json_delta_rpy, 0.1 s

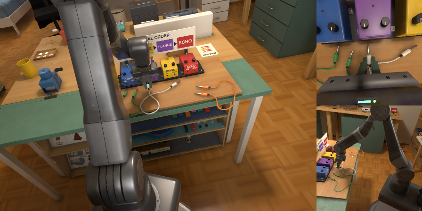R 559 98 59, 18 8 -98, 41 -91 0, 12. Camera -105 -208 631, 66 27 -70, 26 -96 -13

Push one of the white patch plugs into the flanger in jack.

{"arm": {"position": {"x": 2.9, "y": 1.2, "z": 0.2}, "rotation": {"roll": -0.3, "pitch": 0.4, "yaw": 0.0}, "grip": 0.00}}
